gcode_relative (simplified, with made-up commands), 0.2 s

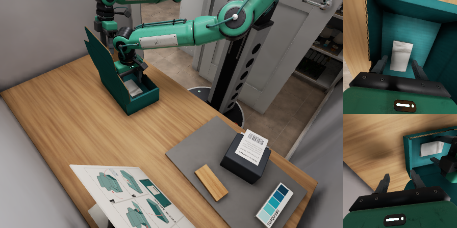R 615 -187 130, 20 14 -97, -7 99 13, 60. L 595 -26 41, -1 0 -100, 100 4 -1, 71. Base. Camera 849 575 642, -40 -48 -78, -81 58 6

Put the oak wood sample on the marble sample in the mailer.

T2 G91 G1 X-2.4 Y9.1 Z41.0
